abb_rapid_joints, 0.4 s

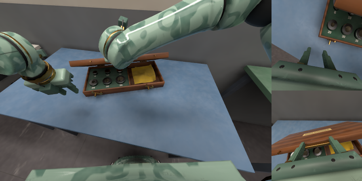R joints 127 6 -108 108 81 -89 132, 547 50 207, 80 10 -59, 13 -99 0, 80. L joints 108 68 -89 136 120 -110 112, 412 271 133, 24 3 -97, 15 -99 0, 40. Torso joints 266. Base. Camera 171 -2 443, 60 -2 -80, -4 -100 0
T_ROB_R: MoveAbsJ [126.8,5.9,-108.1,108.0,81.4,-89.4,131.8], vmax, fine, tool0;
T_ROB_R: g_MoveTo 79.8;
T_ROB_L: MoveAbsJ [108.0,68.0,-88.7,136.2,119.5,-109.7,111.9], vmax, fine, tool0;
T_ROB_L: g_MoveTo 39.7;
Set_torso [266.1];
Set_base [0.0,0.0,0.0];

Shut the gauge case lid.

T_ROB_R: MoveAbsJ [120.9,4.1,-112.6,114.5,79.2,-90.9,141.1], vmax, fine, tool0;
T_ROB_R: g_MoveTo 71.6;
T_ROB_L: MoveAbsJ [107.9,67.9,-88.8,136.1,119.5,-109.7,112.0], vmax, fine, tool0;
Set_base [0.0,-0.1,0.0];
